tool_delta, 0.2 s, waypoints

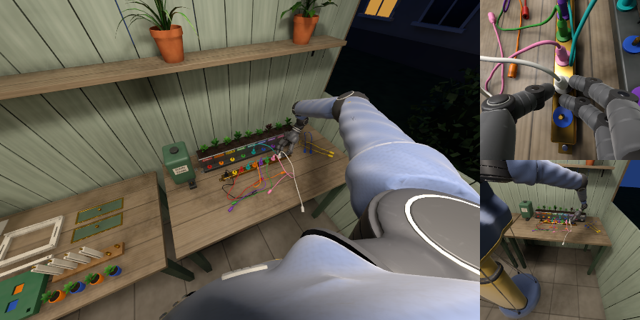R 297 840 795, -44 81 -39, -37 24 90, 12, tips 0 -19 175, 15 22 178, -15 9 174. Base. Camera 1735, 0 75 66, 100 0 0

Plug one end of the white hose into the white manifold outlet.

R500499492500500500518t500489501i500507500m500519504 B500500500
